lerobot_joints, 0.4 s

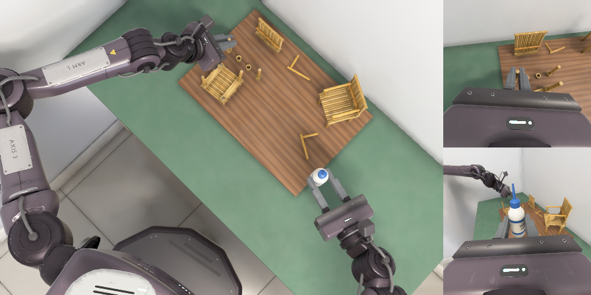R joints -6 61 10 126 -40 18 -117, 483 -153 205, 49 85 -18, 87 -50 0, 31. L joints 83 56 -92 92 -32 -10 -87, 681 203 78, 68 -34 -65, -44 -90 0, 7. Torso joints 626. Base. Camera 234 -62 1330, 17 10 -98, 55 -84 0
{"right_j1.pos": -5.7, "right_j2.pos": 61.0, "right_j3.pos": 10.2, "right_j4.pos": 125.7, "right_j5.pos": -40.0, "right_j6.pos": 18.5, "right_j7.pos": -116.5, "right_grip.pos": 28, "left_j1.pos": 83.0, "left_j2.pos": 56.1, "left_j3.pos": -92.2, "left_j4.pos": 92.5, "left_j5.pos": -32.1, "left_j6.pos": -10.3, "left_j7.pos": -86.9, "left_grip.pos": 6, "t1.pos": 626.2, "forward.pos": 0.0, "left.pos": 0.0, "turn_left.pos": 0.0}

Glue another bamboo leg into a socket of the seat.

{"right_j1.pos": -5.7, "right_j2.pos": 61.0, "right_j3.pos": 10.2, "right_j4.pos": 125.7, "right_j5.pos": -40.0, "right_j6.pos": 18.5, "right_j7.pos": -116.5, "right_grip.pos": 24, "left_j1.pos": 84.6, "left_j2.pos": 62.6, "left_j3.pos": -90.0, "left_j4.pos": 111.1, "left_j5.pos": -37.0, "left_j6.pos": -21.4, "left_j7.pos": -79.6, "left_grip.pos": 0, "t1.pos": 626.2, "forward.pos": 0.0, "left.pos": 0.0, "turn_left.pos": 0.0}
